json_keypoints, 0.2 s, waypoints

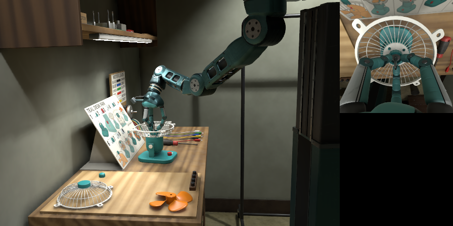R 465 -377 150, 0 0 -100, -67 -74 0, 23, tips 0 -20 152, 17 10 152, -17 10 153. Base. Camera 383 1102 495, 1 -98 -19, -100 0 -3
{"arm": {"points": [465.0, -376.4, 270.1, 479.3, -360.7, 150.0, 450.2, -392.7, 150.2], "thumb": [0.0, -19.6, 152.4], "index": [17.4, 10.1, 152.4], "middle": [-17.3, 10.0, 152.6]}, "base": [0.0, 0.0, 0.000]}

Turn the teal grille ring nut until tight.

{"arm": {"points": [465.9, -376.0, 260.2, 477.5, -358.3, 140.1, 453.5, -394.6, 140.3], "thumb": [0.0, -19.4, 152.3], "index": [17.9, 10.9, 153.1], "middle": [-17.4, 10.1, 152.5]}, "base": [0.1, 0.0, 0.000]}
